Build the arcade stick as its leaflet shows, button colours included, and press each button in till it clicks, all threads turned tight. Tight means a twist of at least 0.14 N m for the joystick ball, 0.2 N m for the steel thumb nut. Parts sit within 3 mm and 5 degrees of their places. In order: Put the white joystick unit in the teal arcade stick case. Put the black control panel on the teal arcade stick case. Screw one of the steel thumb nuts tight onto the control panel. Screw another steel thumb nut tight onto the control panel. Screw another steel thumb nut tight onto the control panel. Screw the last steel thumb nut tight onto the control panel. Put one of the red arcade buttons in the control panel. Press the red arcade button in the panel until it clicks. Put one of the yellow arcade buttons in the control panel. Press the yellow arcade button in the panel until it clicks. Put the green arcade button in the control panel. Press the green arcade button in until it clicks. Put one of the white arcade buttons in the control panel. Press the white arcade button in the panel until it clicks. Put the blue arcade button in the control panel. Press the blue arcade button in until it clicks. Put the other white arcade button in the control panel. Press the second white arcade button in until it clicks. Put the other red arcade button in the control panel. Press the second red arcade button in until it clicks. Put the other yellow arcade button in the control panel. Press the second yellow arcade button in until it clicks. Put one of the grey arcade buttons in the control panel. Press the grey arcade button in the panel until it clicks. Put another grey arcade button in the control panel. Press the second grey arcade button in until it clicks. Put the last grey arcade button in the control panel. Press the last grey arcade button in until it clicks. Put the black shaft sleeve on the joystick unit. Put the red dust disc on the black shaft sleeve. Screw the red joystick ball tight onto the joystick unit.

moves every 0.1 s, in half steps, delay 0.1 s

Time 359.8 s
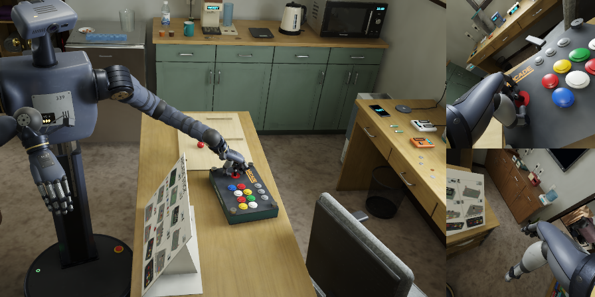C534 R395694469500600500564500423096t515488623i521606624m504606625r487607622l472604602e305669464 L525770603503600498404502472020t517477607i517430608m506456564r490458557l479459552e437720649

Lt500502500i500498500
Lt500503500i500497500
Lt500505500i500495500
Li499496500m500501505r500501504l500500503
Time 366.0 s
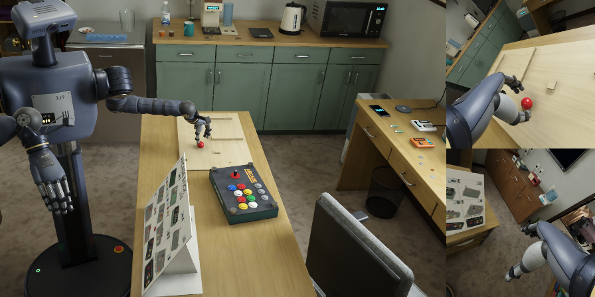C534 R395694469500600500564500423096t515488623i521606624m504606625r487607622l472604602e305669464 L486766668500600500446500416050t515486624i524421625m506420625r490460566l479461559e392718655

L496504506
hold
L500500500
L500502500t500495500i500504500m500504500
L500516500i500505500m500505500
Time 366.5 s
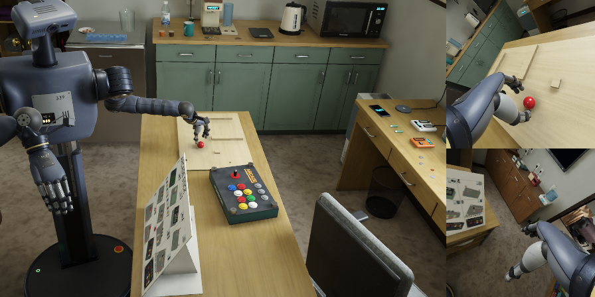C534 R395694469500600500564500423096t515488623i521606624m504606625r487607622l472604602e305669464 L485767670500600500446500416050t515486624i524421625m506420625r490460566l479461559e390717655

L500530500t500495500i500505500m500505500
L500532500t500496500i500505500m500505500
L500526500t500496500i500505500m500505500
L500516500t500496500i500505500m500505500
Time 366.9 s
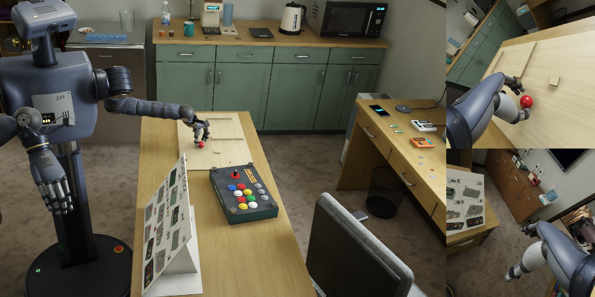C534 R395694469500600500564500423096t515488623i521606624m504606625r487607622l472604602e305669464 L485772670500600500446500416040t515481624i524426625m506426625r490460566l479461559e390719653

L500508500t500496500i500505500m500505500
L500504500t500496500i500505500m500505500
Lt500501500i500505500m500505500
L500500500498500500500i500501500m500505500
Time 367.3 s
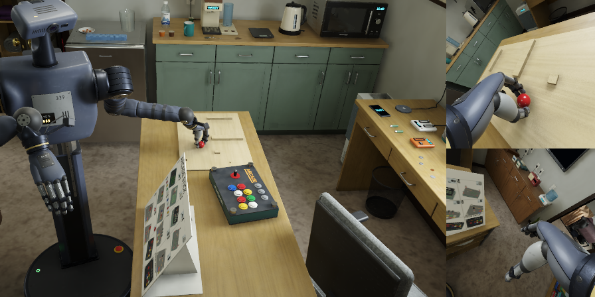C534 R395694469500600500564500423096t515488623i521606624m504606625r487607622l472604602e305669464 L485775670500600500446500416030t515477625i524432626m506432625r490460566l479461559e391720652

Lt500496499i500502499m500501499
Lt501487498i499504499m500502499r500500498l500500498
L500496498t501484497i499506498m500503498r500500497
L502476494t501486497l501500497
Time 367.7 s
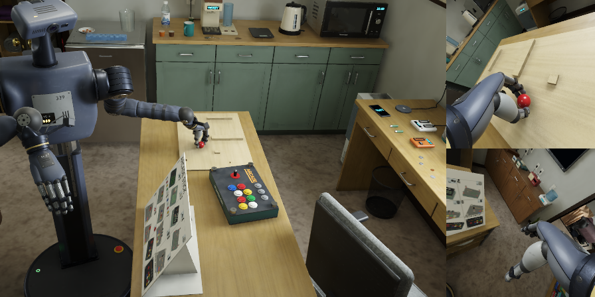C534 R395694469500600500564500423096t515488623i521606624m504606625r487607622l472604602e305669464 L485775670500600499446500416028t515477624i524433625m506434625r490460566l479461559e390720652

L509454487500502500500i499508498m500506498r500500497
L520442467500508500500t501487497r500500497l501499498
L533442446500514500500i499509498l501499498e533488518
L544454429500522500500r500500497l500500498e545492517
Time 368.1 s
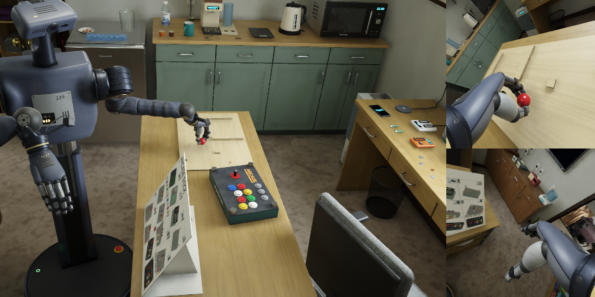C534 R395694469500600500564500423096t515488623i521606624m504606625r487607622l472604602e305669464 L487767666500600500444500417027t515475624i524433625m506434625r490460562l479461556e392719654

L551466417500530502500t501486497l500500498e551496513
L554476411500532502500m499506498r500499497l500500498e560502508
L556480409500530500500l500499498e564506502
L556484409500528500500t502485496m500507498r500499498l500499498e568508496
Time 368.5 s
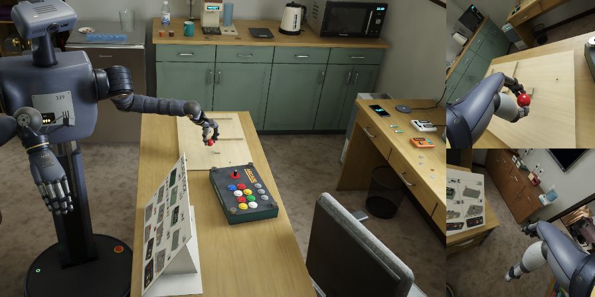C534 R395694469500600500564500423096t515488623i521606624m504606625r487607622l472604602e305669464 L498759649500600500429500430026t515475624i524434625m506434625r490460559l479460554e403718657

L556484409500526500500t502484496i499509498r499499498e572506494
L554484409500526500500l500499499e575504493
L554482411498528500500r500499499l500499499e575502489
L556482411498530500500r500498499e575498485
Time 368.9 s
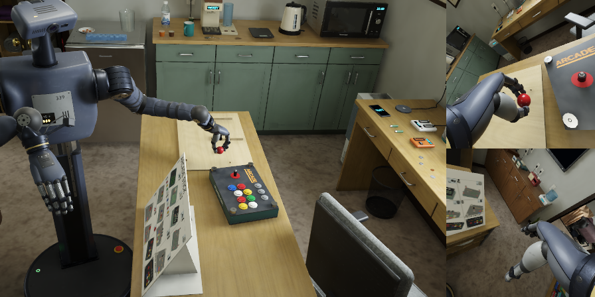C534 R395694469500600500564500423096t515488623i521606624m504606625r487607622l472604602e305669464 L509755630500600500416500445026t515475624i524434626m507434625r490458557l478459552e418719656

L554484411500530500500t501483495i498510497m499507497e575494483
L549488417500530498500e569492482
L544492429500528498500m499508497
L533500446498516500500
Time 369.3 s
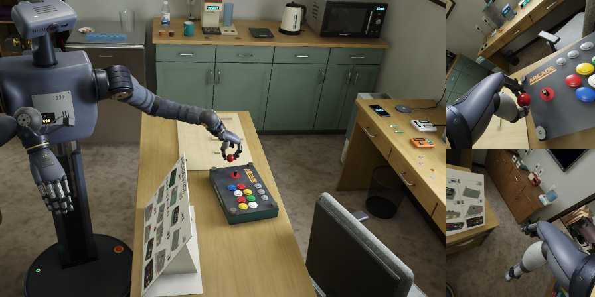C534 R395694469500600500564500423096t515488623i521606624m504606625r487607622l472604602e305669464 L520752611500600501406500465026t515475624i524434626m506435625r490457556l478458551e434718652

L522504461498506500500
L511504481
hold
L500500500
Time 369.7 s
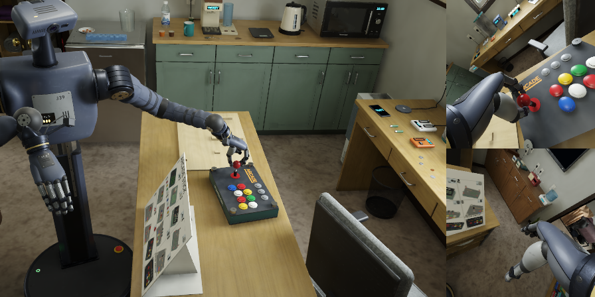C534 R395694469500600500564500423096t515488623i521606624m504606625r487607622l472604602e305669464 L526753602500600500404500473026t515475624i524434625m506435625r490457556l478458551e442718648

hold
hold
L498504500
L498510500
L498512500
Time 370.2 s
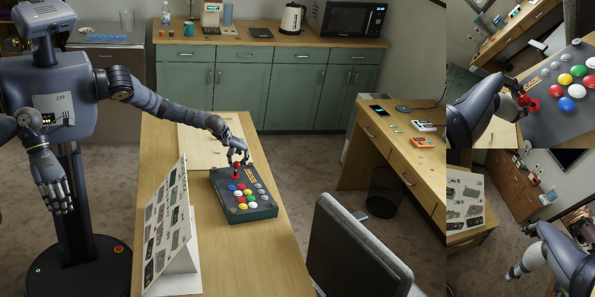C534 R395694469500600500564500423096t515488623i521606624m504606625r487607622l472604602e305669464 L526753602500600500404500472026t515475624i524434625m506435625r490457556l478458551e441718648

L498512500
L498512500
L500510500
hold
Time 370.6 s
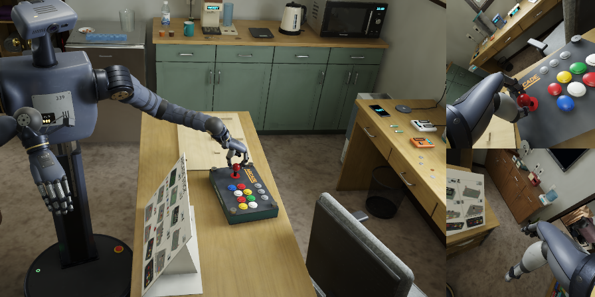C534 R395694469500600500564500423096t515488623i521606624m504606625r487607622l472604602e305669464 L525756602500600500404500472026t515475624i524434625m506435625r490457556l478458551e440719648

L500502500
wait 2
Lt501491498i499505499m500503499
L500500500t500499500i500501500m500501500
Lt500501500i500498500m500498500
L500498500t500503500i500497500m500497500
L504498500t500503500i500496500m500496500
L508496502t500505500i500494500m500493500r500501502l500501501
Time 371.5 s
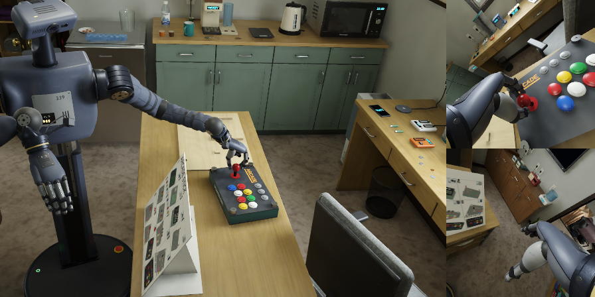C534 R395694469500600500564500423096t515488623i521606624m504606625r487607622l472604602e305669464 L526756602500600500404500472030t515478624i524432625m506433625r490457556l478458551e440719648

L514498503r500500504l500500503
L516500505r500501504l500501504
L511502513t501501500r500503504l501502506
L507500520t501499500r500503504
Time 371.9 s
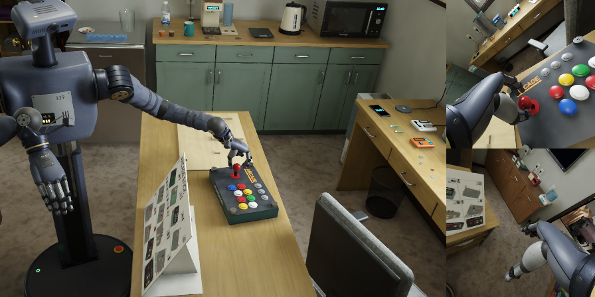C534 R395694469500600500564500423096t515488623i521606624m504606625r487607622l472604602e305669464 L528756603500600500404500473043t514484624i524426626m506426625r490457559l478459554e442719647

L511502523t501498500r500500504l500501502e499490510
L517500521t500496500r500499504l500500502
L523500515t500494500r500500502
L528502506t500491499r500500502
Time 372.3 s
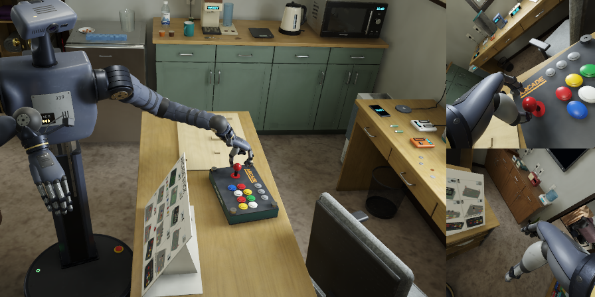C534 R395694469500600500564500423096t515488623i521606624m504606625r487607622l472604602e305669464 L530756607500600500404500472047t515488625i524426626m506426625r490459564l478461558e442717649

L530500496t502490499r500501501
L529500488t505489499
L519500479t506491500
L510500475
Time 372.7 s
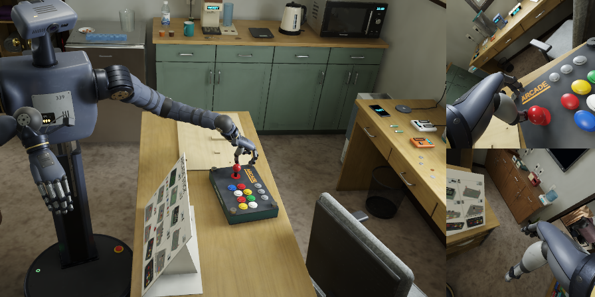C534 R395694469500600500564500423096t515488623i521606624m504606625r487607622l472604602e305669464 L535756607500600500404500473040t512481624i524426626m506426625r490460566l478460559e446717647

L498500474t505500501
L490500473t505504501
L481500477t504507501
L475500484t502507501
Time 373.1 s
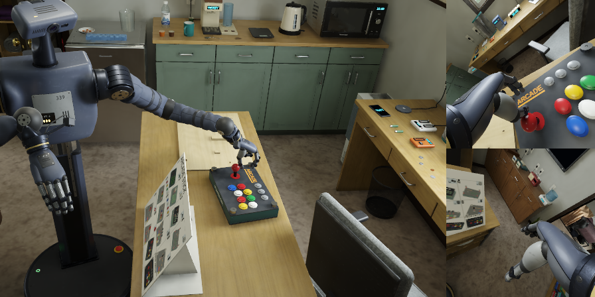C534 R395694469500600500564500423096t515488623i521606624m504606625r487607622l472604602e305669464 L536756602500600500404500473033t517474624i524426626m506426625r490460566l478460559e448717645

L472502494t499509501
L470502504t497511501
L471502514t494513501
L479500521t493510500
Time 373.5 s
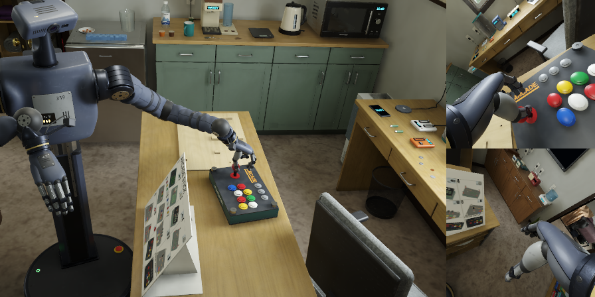C534 R395694469500600500564500423096t515488623i521606624m504606625r487607622l472604602e305669464 L531756600500600500404500472037t521478624i524426626m506426625r490460566l478460559e445719645

L490500525t492506500e485492515
L500500526t492502500
L511500525t493498500
L517500521t495495500
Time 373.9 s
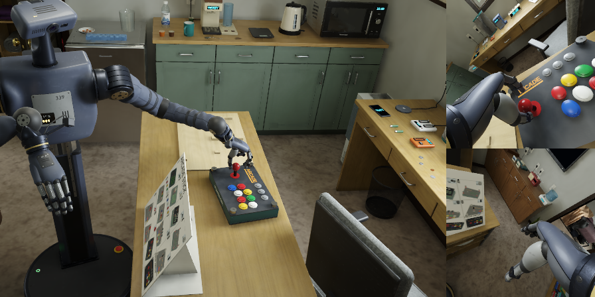C534 R395694469500600500564500423096t515488623i521606624m504606625r487607622l472604602e305669464 L529756604500600500404500472049t516490625i524426626m506426625r490460566l478460559e442718648

L523500513t499494500
L526500506t501493500
L526500496t503493499
L525498487t505492499
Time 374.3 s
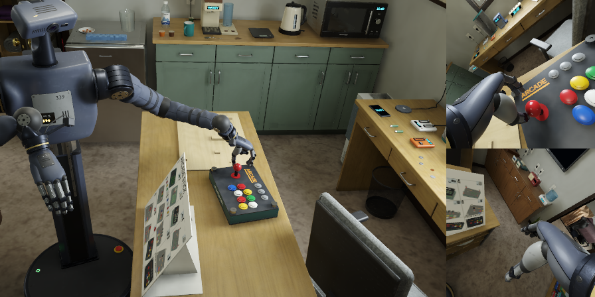C534 R395694469500600500564500423096t515488623i521606624m504606625r487607622l472604602e305669464 L533756608500600500404500472046t509487624i524426626m506426625r490460566l478460559e443717648

L519498479t507492500
L509500477t506497500
L498500474t507499501
L488500473t507503501
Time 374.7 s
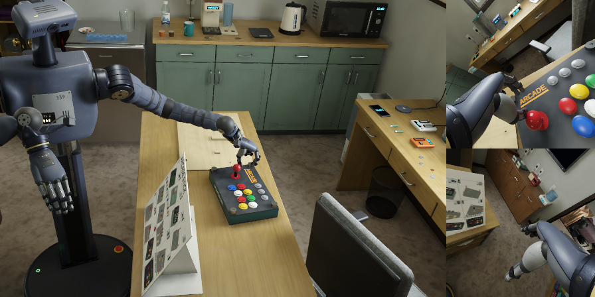C534 R395694469500600500564500423096t515488623i521606624m504606625r487607622l472604602e305669464 L537756605500600500404500473035t511476623i524426626m506426625r490460566l478460559e447717646

L479502477t506506501
L475502486t502506501e492502506
L472502496t500509501
L470502504t497511501
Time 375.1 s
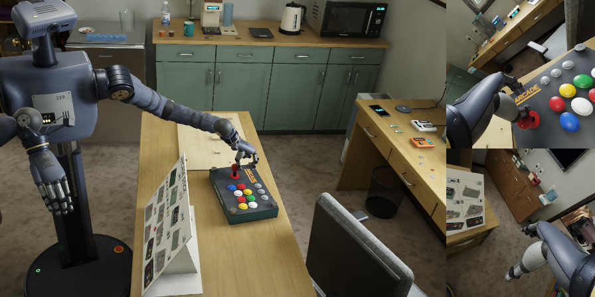C534 R395694469500600500564500423096t515488623i521606624m504606625r487607622l472604602e305669464 L534756600500600500404500473033t520474623i524426626m506426625r490460566l478460559e447717645

L473502514t494512501
L479500519t493509501
L489500523t493505500
L498502528t492501500
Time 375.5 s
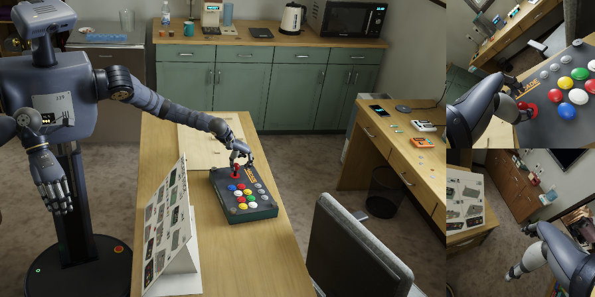C534 R395694469500600500564500423096t515488623i521606624m504606625r487607622l472604602e305669464 L529756602500600500404500472045t520486625i524426626m506426625r490460566l478460559e443718647

L510502527t493497499
L519500523t494494499
L523498513t499494500
L526498506t501494500
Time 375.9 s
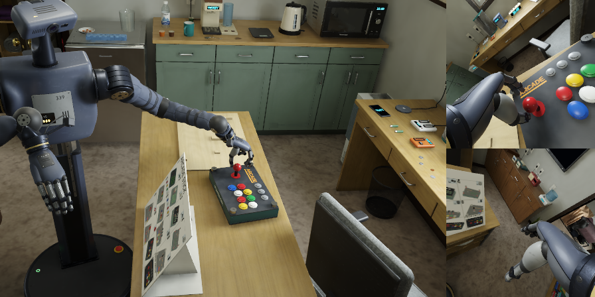C534 R395694469500600500564500423096t515488623i521606624m504606625r487607622l472604602e305669464 L530756607500600500404500472047t512488624i524426626m506426625r490460566l478460559e442717649

L526500496t503494500
L525500487t505492500
L517500481t505494500
L509500479t506496500
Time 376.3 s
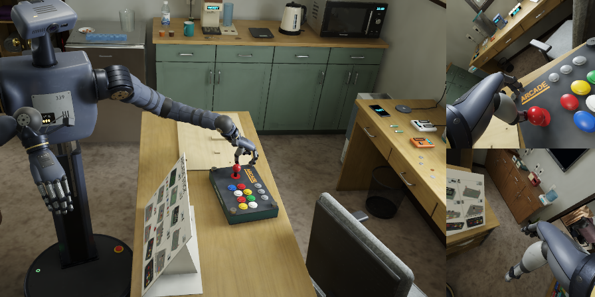C534 R395694469500600500564500423096t515488623i521606624m504606625r487607622l472604602e305669464 L535756607500600500404500473041t511482624i524426626m506426625r490460566l478460559e446717647

L498500474t508498500
L490500473t508502501e506500496
L479500477t506505501e498500500
L475500486t502506501e492502504
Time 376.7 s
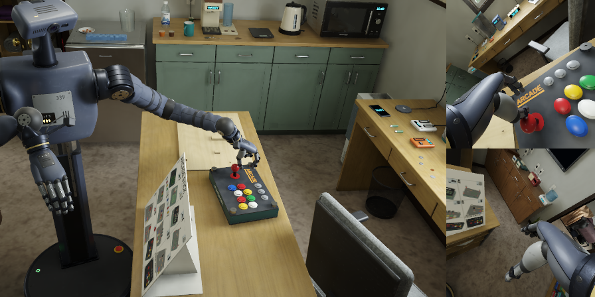C534 R395694469500600500564500423096t515488623i521606624m504606625r487607622l472604602e305669464 L536756602500600500404500473034t516475624i524426626m506426625r490460566l478460559e448717645

L470502496t500509501
L470502504t497510501
L473502514t495511501
L479500521t493509500
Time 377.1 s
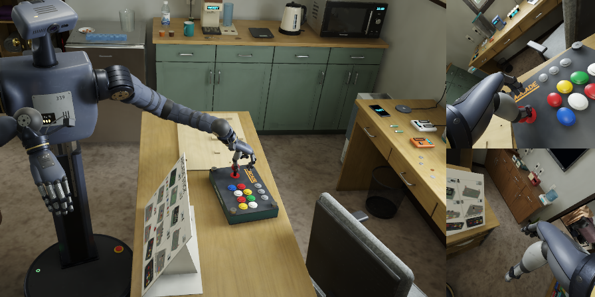C534 R395694469500600500564500423096t515488623i521606624m504606625r487607622l472604602e305669464 L531756600500600500404500473037t521478624i524426626m506426625r490460566l478460559e446718646

L488502525t492506500
L498502528t491502500
L510500527t492497500
L519500523t494494499
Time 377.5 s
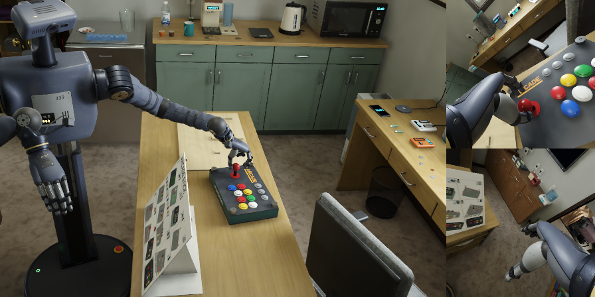C534 R395694469500600500564500423096t515488623i521606624m504606625r487607622l472604602e305669464 L529756604500600500404500472049t516490625i524426626m506426625r490460566l478460559e442718648

L523500513t499493499
L526500504t501494500
L524500495t503494500
L523498489t505493500
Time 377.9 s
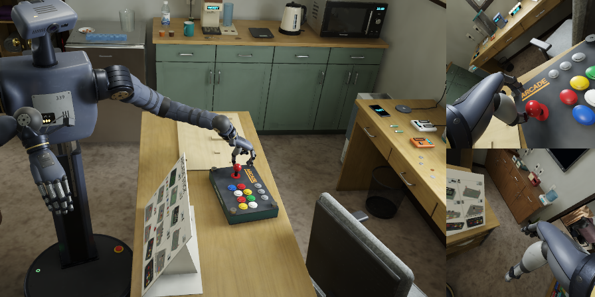C534 R395694469500600500564500423096t515488623i521606624m504606625r487607622l472604602e305669464 L533756608500600500404500472045t509486624i524426626m506426625r490460566l478460559e444717648

L517498481t507493500
L509500477t506497500
L500502474t507500501
L490502473t508503501
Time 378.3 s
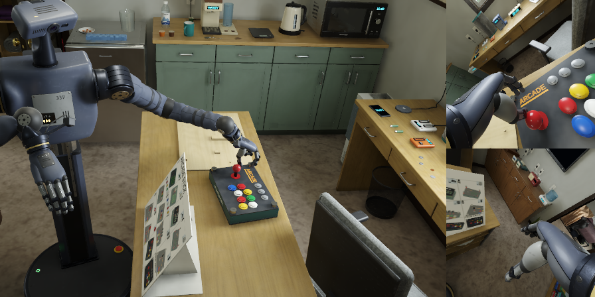C534 R395694469500600500564500423096t515488623i521606624m504606625r487607622l472604602e305669464 L537756605500600500404500473035t511476623i524426626m506426625r490460566l478460559e447717646

L479502477t507506501e498500500
L475500486t503506501
L470502496t500509501
L470502504t497510501
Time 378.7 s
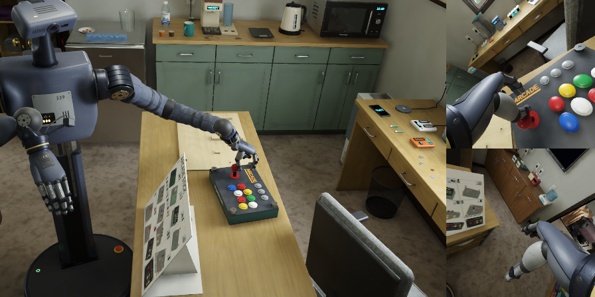C534 R395694469500600500564500423096t515488623i521606624m504606625r487607622l472604602e305669464 L534756600500600500404500473034t521475624i524426626m506426625r490460566l478460559e448717645

L473502514t494510501
L479500519t493508500
L489500515t493504500
Lt492500499
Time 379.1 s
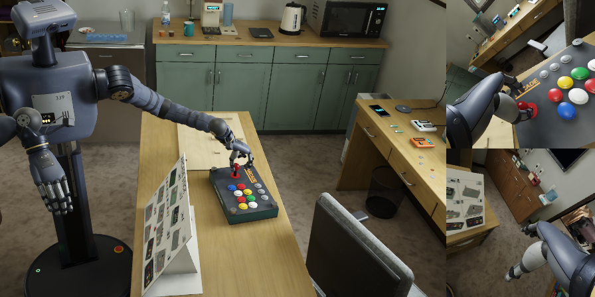C534 R395694469500600500564500423096t515488623i521606624m504606625r487607622l472604602e305669464 L529756602500600500404500472045t520486625i524426626m506426625r490460566l478460559e443718647

Lt493498499
Lt494495499
Lt495494500
Lt496492500
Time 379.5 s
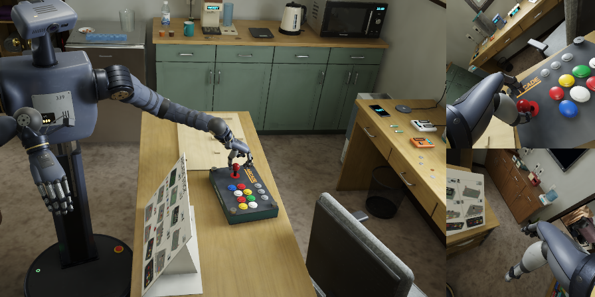C534 R395694469500600500564500423096t515488623i521606624m504606625r487607622l472604602e305669464 L528756602500600500404500472048t515489624i524426626m506426625r490460566l478460559e443718648

Lt497492500
Lt498491499
Lt499491499
L501500510t499492499
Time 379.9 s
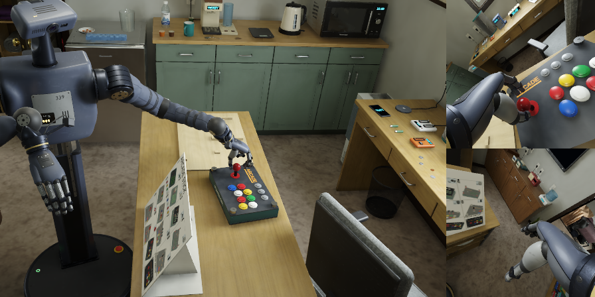C534 R395694469500600500564500423096t515488623i521606624m504606625r487607622l472604602e305669464 L528756603500600500404500472044t513485625i524426626m506426625r490460566l478460559e443718648

L503500520t500493499
L511500525
L519500523t500492499
L525500516t501492499
